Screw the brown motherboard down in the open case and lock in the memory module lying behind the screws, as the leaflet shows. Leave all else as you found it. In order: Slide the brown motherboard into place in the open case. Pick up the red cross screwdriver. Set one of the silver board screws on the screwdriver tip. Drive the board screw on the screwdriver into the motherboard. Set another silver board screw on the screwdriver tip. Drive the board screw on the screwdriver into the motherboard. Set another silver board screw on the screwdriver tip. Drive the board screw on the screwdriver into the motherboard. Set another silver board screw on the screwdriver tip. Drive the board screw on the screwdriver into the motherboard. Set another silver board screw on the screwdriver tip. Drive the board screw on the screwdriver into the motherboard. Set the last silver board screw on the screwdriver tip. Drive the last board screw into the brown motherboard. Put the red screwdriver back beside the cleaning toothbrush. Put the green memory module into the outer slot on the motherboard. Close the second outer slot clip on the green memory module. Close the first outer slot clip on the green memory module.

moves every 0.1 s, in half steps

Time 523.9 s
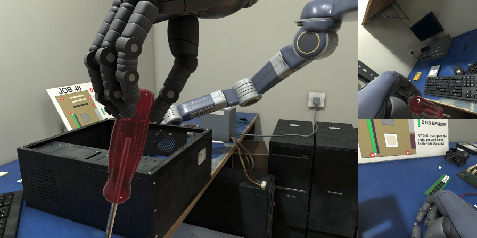C513 R461604523460590486468500595000t518535606i518556608m507543574r490540566l479539559e566540520 L494512315476596487589527536022t514470624i520431625m503435625r487438621l472435609e600482295

Rt500502500i501495500
Rt500503500
Rt500504500
Rt500499500
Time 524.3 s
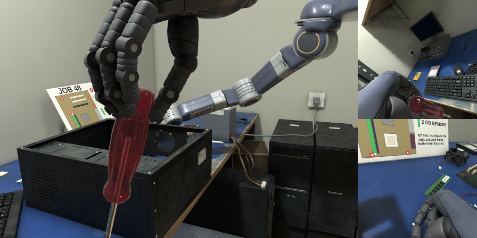C513 R461604523460590486468500595000t518537606i519553608m507543574r490540566l479539559e566540520 L494512315476596487589527536022t514470624i520431625m503435625r487438621l472435609e600482295

Rt500501499i500497498m500500499r500500499l500500499
R502504501t500502498i501496497m500500497r500500497l500500497
Rt500504498i501495497
Ri501496498m500500497r500500497
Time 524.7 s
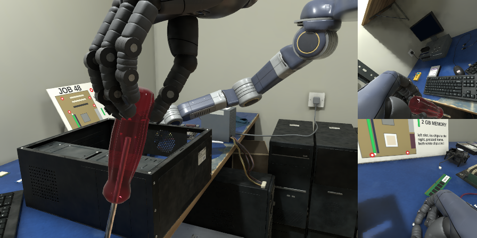C513 R461604523460590486468500595000t518536606i520552608m507543572r490540564l479539557e566540520 L494512315476596487589527536022t514470624i520431625m503435625r487438621l472435609e600482295

Rm500500497r500500497l501501498
Rm500500497l501501498
Rm500500497r500500497l500501498
R502496501
